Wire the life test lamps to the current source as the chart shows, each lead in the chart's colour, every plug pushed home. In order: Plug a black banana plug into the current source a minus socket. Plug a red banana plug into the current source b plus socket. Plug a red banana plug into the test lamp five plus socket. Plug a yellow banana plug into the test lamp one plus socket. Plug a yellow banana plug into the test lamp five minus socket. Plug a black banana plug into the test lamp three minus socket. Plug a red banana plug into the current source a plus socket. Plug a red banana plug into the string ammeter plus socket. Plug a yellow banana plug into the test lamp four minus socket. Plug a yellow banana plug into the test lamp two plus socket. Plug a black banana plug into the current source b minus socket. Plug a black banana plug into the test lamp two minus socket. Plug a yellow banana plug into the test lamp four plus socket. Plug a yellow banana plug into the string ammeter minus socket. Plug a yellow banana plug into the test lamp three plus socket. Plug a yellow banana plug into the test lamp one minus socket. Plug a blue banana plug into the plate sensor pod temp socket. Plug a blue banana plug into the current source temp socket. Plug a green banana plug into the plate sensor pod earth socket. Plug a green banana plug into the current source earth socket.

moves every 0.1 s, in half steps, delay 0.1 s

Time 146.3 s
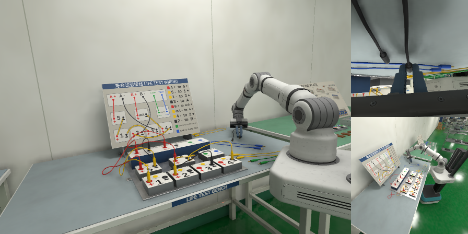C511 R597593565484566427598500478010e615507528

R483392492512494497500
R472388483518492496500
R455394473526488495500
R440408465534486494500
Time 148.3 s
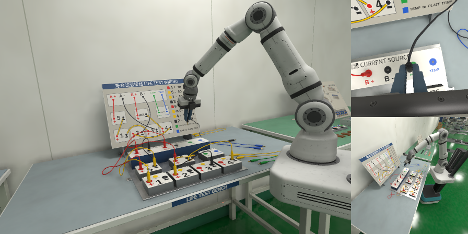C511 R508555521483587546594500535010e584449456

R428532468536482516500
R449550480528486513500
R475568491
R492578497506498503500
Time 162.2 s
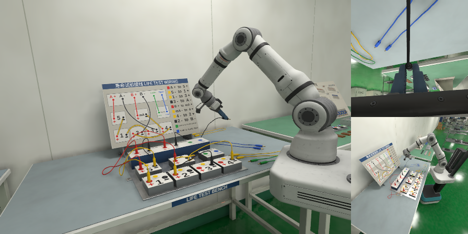C511 R569560545560579507490499599011e583461482

R430474379497538541500
R430482379501538540500
R428488382503538542500
R426492382507538541500
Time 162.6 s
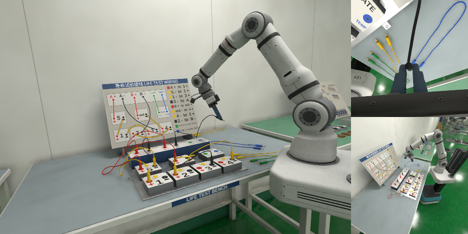C511 R555556521536593495516499599011e590451468

R426494384509538539500
R426498384510538537500
R426500386512538537500
R429500388516538536500
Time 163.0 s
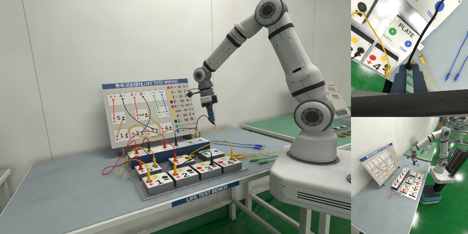C511 R540555498510600497541499591011e597444453

R429502389518538536500
R431504391520538536500
R432506397522536534500
R439506406524534529500
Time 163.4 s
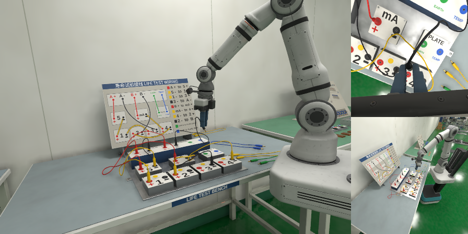C511 R528555478489599510560499580011e602441444

R446508418521530526500
R453510429521528522500
R458512436520526520500
R461516440522526518500
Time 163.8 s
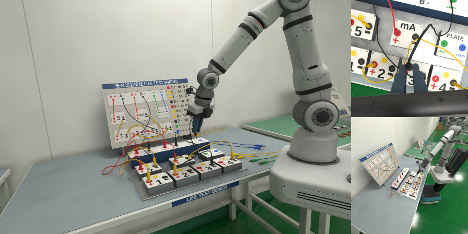C511 R517557461476592531577499563011e600441436

R463524444522526518500
R466546454522526518500
R474568463522524516500
R483586478
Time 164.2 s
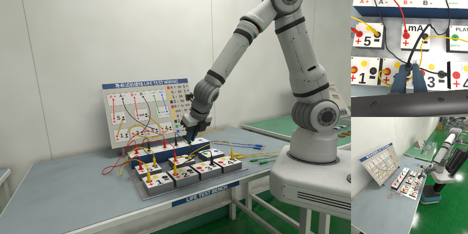C511 R511564451473584547586500550011e591444431

R493588491504506504500
R502576500
R502558502
R502530500
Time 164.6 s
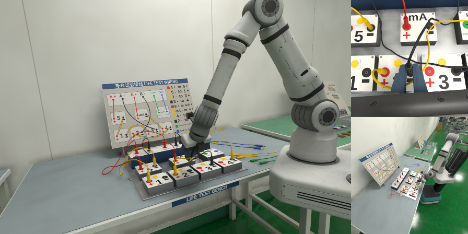C511 R510582449474582551589500546011e572453426

R502510500
hold
R500500500
hold
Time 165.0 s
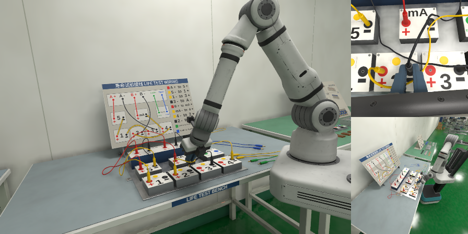C511 R510583449473582551589500546011e571454426

R500504500
R502512496
R502518496
R500518498
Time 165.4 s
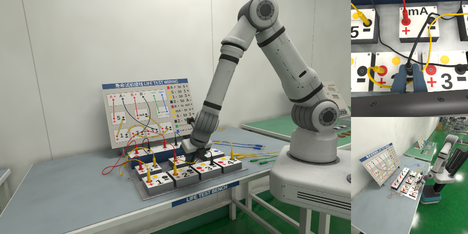C511 R510585449474582551589500546011e569455425

R500514500
R500512500
R502510500
hold
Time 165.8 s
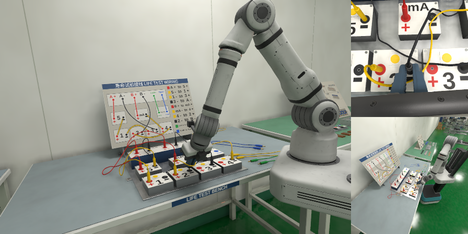C511 R510588449474582551589500546011e567456425

R500504500500498500500
hold
R500504500500500500500
hold
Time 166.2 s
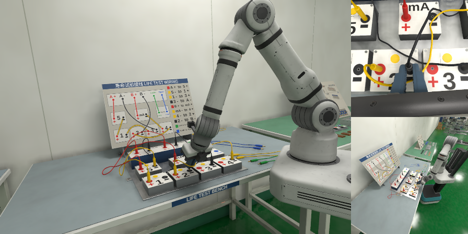C511 R510588449473581551588500547011e567456425

hold
hold
R498512500
R498520502
R498524502
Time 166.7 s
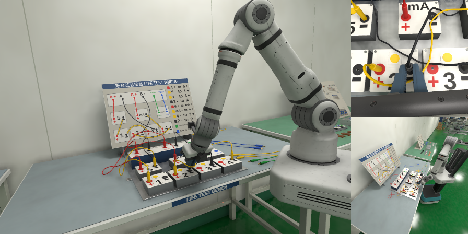C511 R510589449473581552589500546011e565457424

R498524502
hold
hold
R498506500
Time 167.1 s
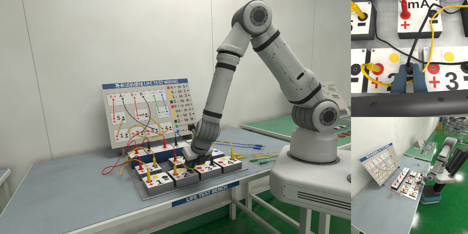C511 R510591449473581552589500546011e564458424

R498500500
R498498500
hold
hold
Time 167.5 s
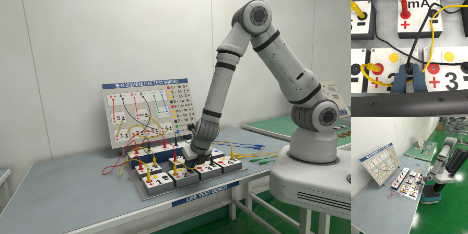C511 R510591449473582551589500546011e565458425

R500498500500500502512
hold
hold
hold
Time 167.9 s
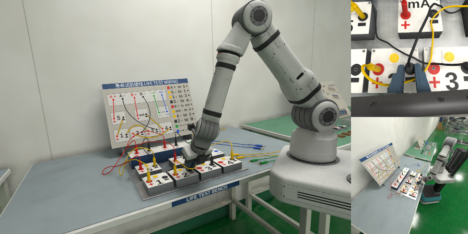C511 R510590449473581551589500546022e565458425

R502496498500500500508
R505476489
R512450479
R518424466
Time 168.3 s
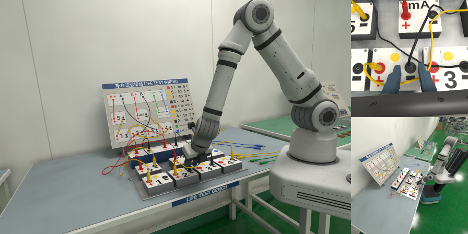C511 R510587448473581551589500546030e566457424

R526410465498502498500
R545408491491512495500
R566418527483524492500
R576442566475534489500
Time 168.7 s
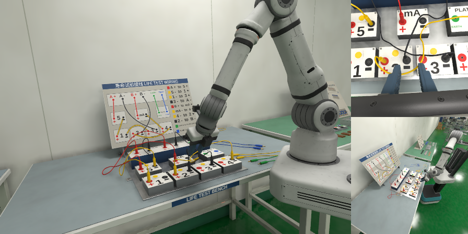C511 R517570444477584550591500542030e583447425

R573464590471538489500
R565480605471538491500
R559484612471538493500
R554488615471538495500
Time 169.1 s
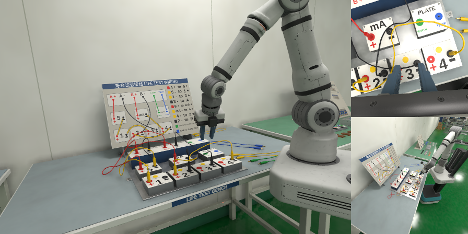C511 R533562465494594534599500515030e601441436

R546492615471538497500
R540494618472538499500
R536496621472536501500
R532496621472536503500
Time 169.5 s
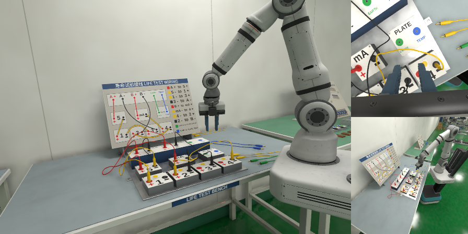C511 R540560485501599517600500492030e603441443

R528498622472536505500
R525498624473538507500
R523500624475538509500
R517500625475536511500
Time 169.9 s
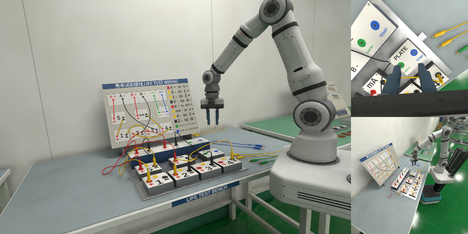C511 R546560510498600496594500467030e599444457

R512500623475536511500
R509500626475536513500
R506502624478536515500
R502504625478538519500
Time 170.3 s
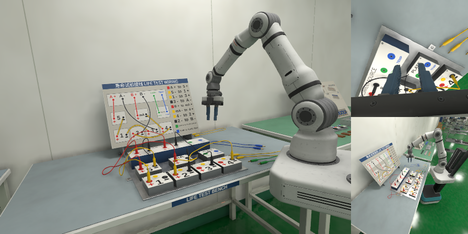C511 R548560535487597480583500445030e597452476

R499504627478538521500
R493506628478540523500
R489508628481540524500
R483512629481542526500
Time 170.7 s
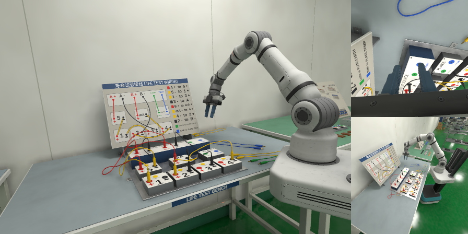C511 R547561561467590471565500424030e598466497

R479514629483542528500
R473522628484544532500
R466528623486546534500
R457544614490546535500
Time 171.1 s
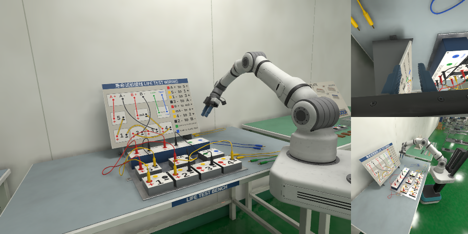C511 R542565590438575475537500407030e601492519

R452558602492546533500
R454578576495538529500
R462588553499530522500
R475586527500518514500
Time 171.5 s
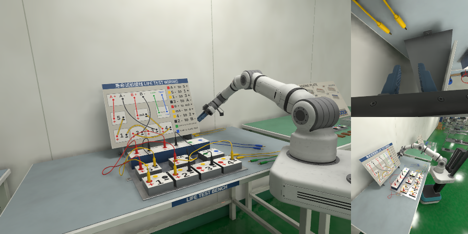C511 R534577605422561489514500401030e602507526

R485572510501510508500
R494544501
hold
hold
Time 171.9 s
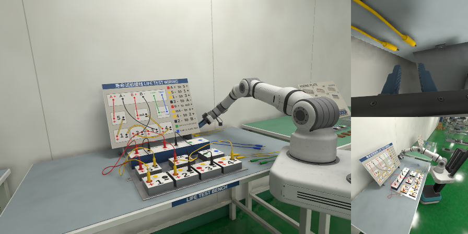C511 R532589608418557494508500400030e601518528

hold
hold
R498518498
R498536496
R500550496
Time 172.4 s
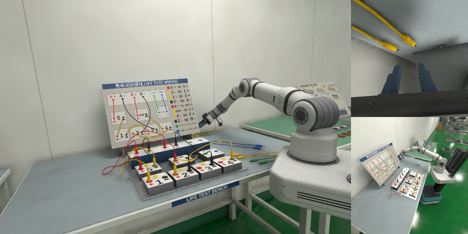C511 R532590607418557494507501400030e601518528

R500546498
R500540498
R500530500
R500516500
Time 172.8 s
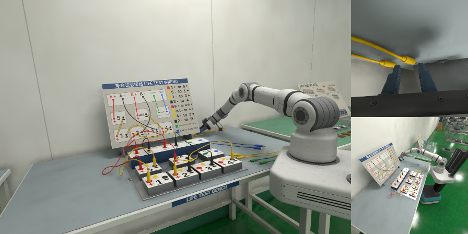C511 R531600607418557494508500400030e600525530

hold
hold
R500498500500500500470
hold
